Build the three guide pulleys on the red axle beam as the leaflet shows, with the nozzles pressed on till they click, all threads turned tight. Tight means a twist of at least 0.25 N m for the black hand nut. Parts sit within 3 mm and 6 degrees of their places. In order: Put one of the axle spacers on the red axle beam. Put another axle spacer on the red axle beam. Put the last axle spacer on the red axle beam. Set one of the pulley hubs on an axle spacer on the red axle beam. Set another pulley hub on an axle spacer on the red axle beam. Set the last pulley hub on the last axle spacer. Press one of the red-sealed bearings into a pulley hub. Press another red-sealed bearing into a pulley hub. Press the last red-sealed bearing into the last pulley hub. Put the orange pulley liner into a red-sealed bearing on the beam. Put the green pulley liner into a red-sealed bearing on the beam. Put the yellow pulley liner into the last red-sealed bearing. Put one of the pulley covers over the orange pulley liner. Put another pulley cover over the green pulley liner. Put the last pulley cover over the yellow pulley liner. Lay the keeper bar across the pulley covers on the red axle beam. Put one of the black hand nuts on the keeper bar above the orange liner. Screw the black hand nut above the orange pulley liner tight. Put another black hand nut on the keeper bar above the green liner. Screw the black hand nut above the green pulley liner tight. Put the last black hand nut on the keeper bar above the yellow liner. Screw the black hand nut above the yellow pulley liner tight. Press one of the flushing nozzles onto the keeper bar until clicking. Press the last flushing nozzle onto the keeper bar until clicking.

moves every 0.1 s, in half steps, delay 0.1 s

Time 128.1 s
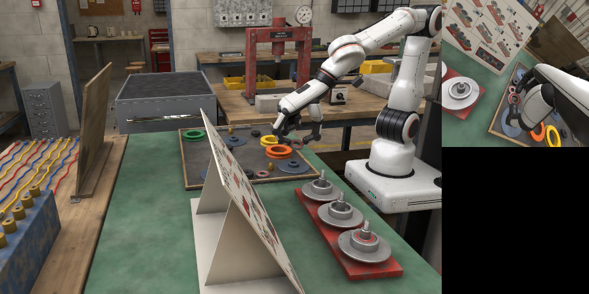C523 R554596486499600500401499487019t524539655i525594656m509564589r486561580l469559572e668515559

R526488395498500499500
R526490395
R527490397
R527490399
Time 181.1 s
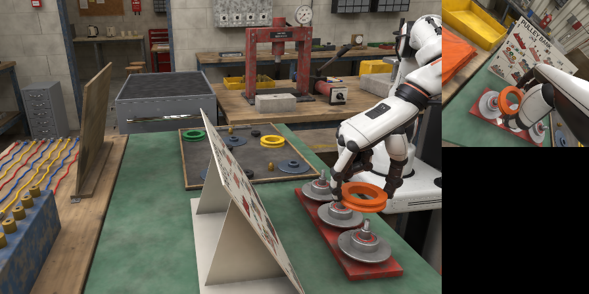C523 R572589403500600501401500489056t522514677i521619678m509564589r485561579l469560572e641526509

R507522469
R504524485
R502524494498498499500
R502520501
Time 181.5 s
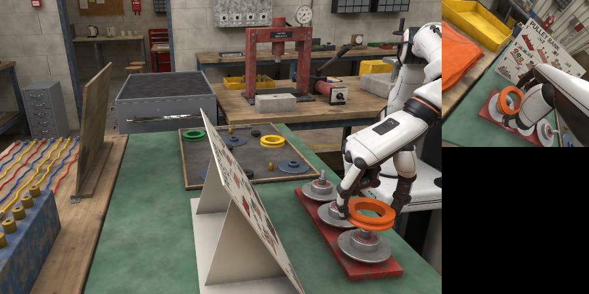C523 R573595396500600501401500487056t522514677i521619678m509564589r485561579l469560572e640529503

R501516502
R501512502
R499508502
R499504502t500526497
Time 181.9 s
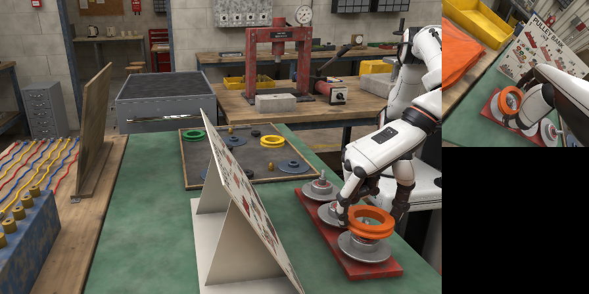C523 R573599396500600500401500487056t522514677i521619678m509564589r485561579l469560572e640529503

R501502502
hold
hold
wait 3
R501496502
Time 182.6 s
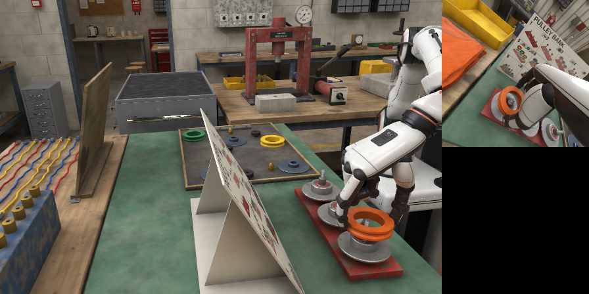C523 R573600396500600500401500487056t521514677i521619678m509564589r485561579l469560572e640529503

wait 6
R499510504
R499524504
R499528504
R501520502
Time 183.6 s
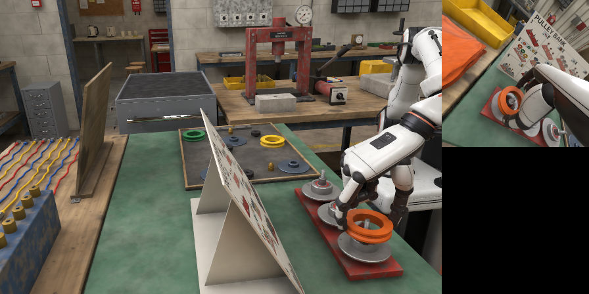C523 R573602397500600500401500487056t521514677i521619678m509564589r485561579l469560572e640529503

R501514502
R501512502
hold
hold
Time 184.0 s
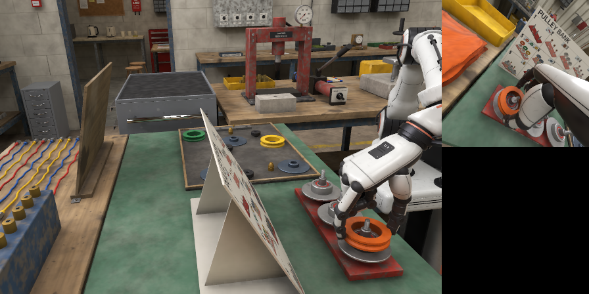C523 R573607397500600500401500487056t521514677i521619678m509564589r485561579l469560572e640529503

hold
R501506502
R501516502
R501516502
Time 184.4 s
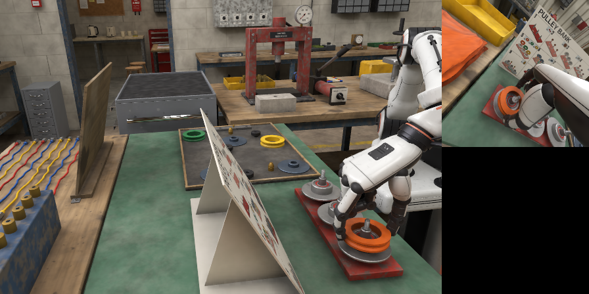C523 R573607397500600500401500487056t521514677i521619678m509564589r485561579l469560572e639529503

R501510502
hold
R499500502
hold
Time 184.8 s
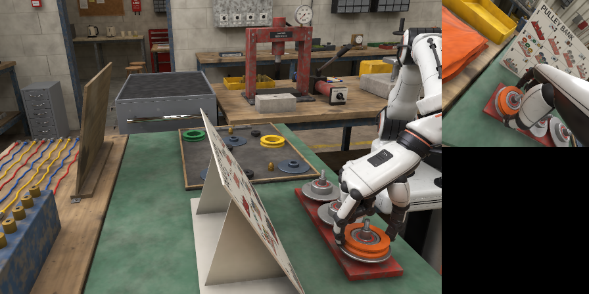C523 R573610397500600500401500487056t521514677i521619678m509564589r485561579l469560572e639530503

hold
Rt501520499i502479499
Rt500507500i500493500
Rt500499500i500501500
Rt500499500i500501500
Rt500499500i500502500
Rt500498500i500502500
Rt500494500i500505500m500499502r500499502l500499502
Rt500493500i500505500m500499508r500500505l501497506
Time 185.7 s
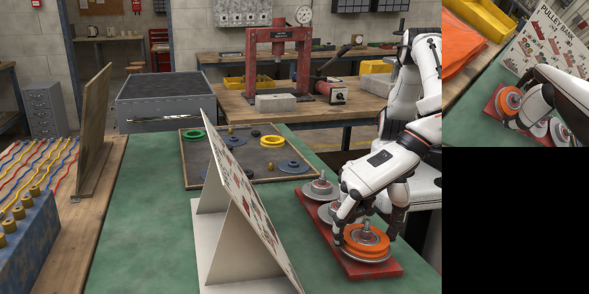C523 R572610397500600500401500487060t521511677i521622678m509564589r485561579l469560572e639530503

Rt500496500m500497510r500499506l501498504
Rm500498510r501495506l501498507
Rm500500508r501496506l500500504
Rm500500504r500499506l500501504
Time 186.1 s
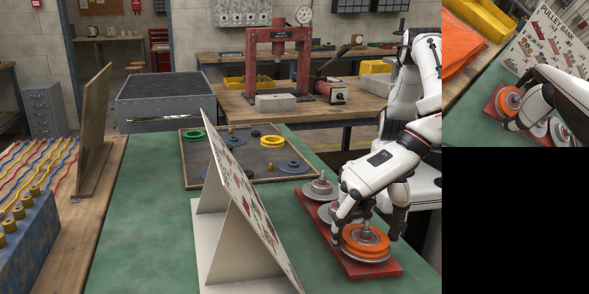C523 R572610397500600500401500487067t521506677i521627678m509561599r486559586l469557578e639530503

R502494501m500501504r500501505l501500502
R502474501m500501505r500500503l501500502
R501448502r500500502
R499418504m500501501l500499501
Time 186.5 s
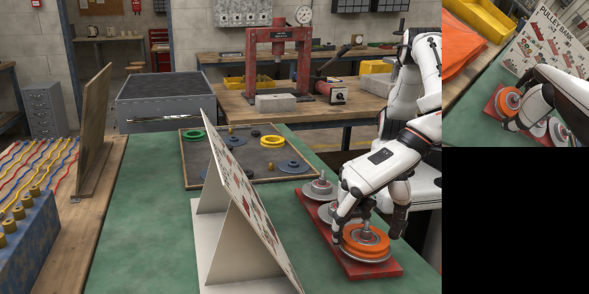C523 R573608397500600500401500487067t521506677i521627678m509561605r486557593l469557582e640530503

R494406513l500499501
R481422545500502500500m500500499
R465450578500504500500l501499501
R456476596500506500500
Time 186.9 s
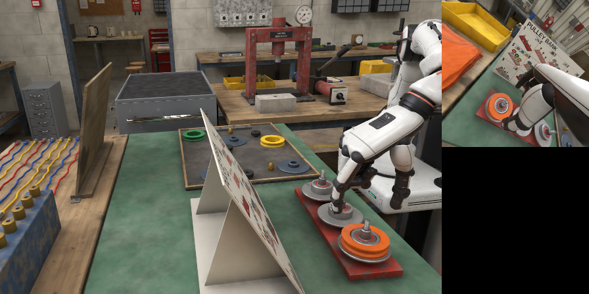C523 R571591401500600500401500487068t521506677i521627678m509562606r486557593l469556584e640527507

R453488599501506498500
R453498601502506499500
R453502601502506501500
R453504601502508501500
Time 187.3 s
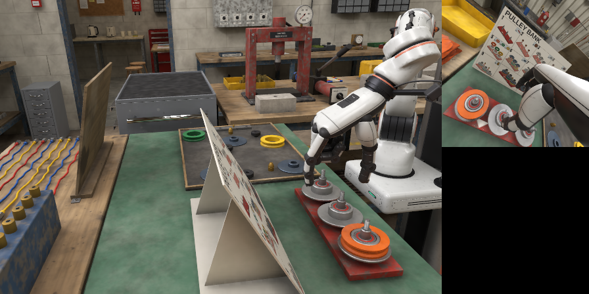C523 R561588422500600499400500491068t521506677i521627678m509562606r486557594l470555584e641520522

R453502599502510501500
R451502600502510501500
R451504598502510501500
R449506598502512501500
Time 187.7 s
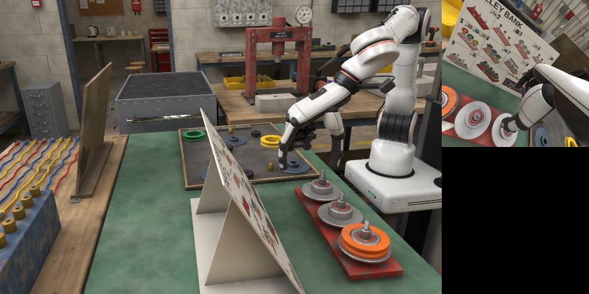C523 R550589443501600499400501497068t521506677i521627678m509562606r486557594l470555584e644517533

R450506596501514502500
R447504597501514502500
R448506595502514501500
R448508595502516501500
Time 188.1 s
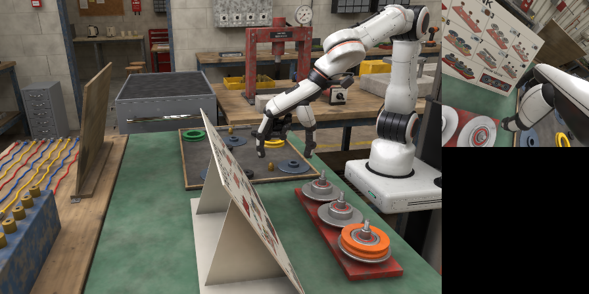C523 R539591465500600499400500507068t521506677i521627678m509562606r486557594l470555584e646515540

R445508597501516502500
R444508596501518502500
R444510594502518501500
R445512592502518501500
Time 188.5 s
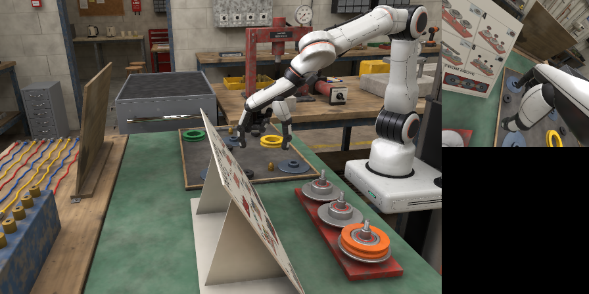C523 R527592485500600499402501519068t521506677i521627678m509562606r486557594l470555584e645515542

R442510594501520502500
R443508592501520502500
R443508592501518502500
R442510594501518502500
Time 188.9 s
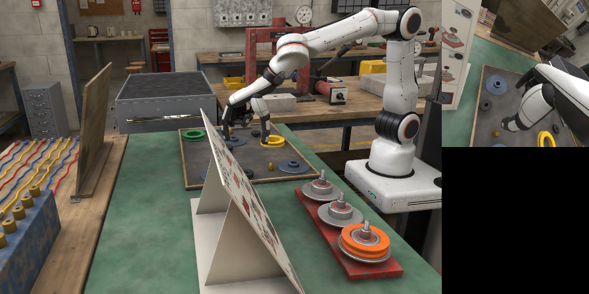C523 R514595506501600499405501532068t521506677i521627678m509562606r486557594l470555584e640516543

R443508592503518503500
R443508592504516501500
R440508593502514501500
R440508593501514502500
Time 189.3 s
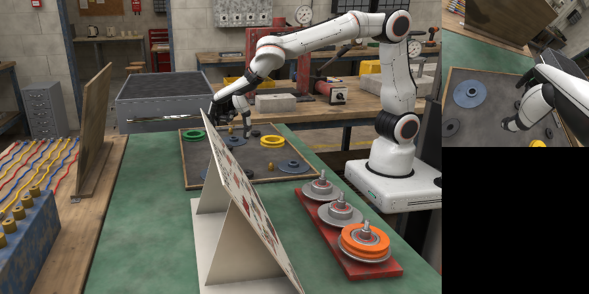C523 R502597526501600499410501544068t521506677i521627678m509562606r486557594l470555584e632518543

R441506591501514502500
R441506589501514502500
R440506593501514502500
R440506593503514503500
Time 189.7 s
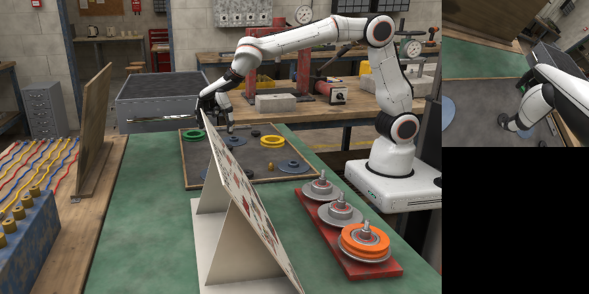C523 R489599546501600499415502553068t521506677i521627678m509562606r486557594l470555584e621522546

R443506590503512503500
R444508586501510502500
R448508579501510502500
R457510565501508502500
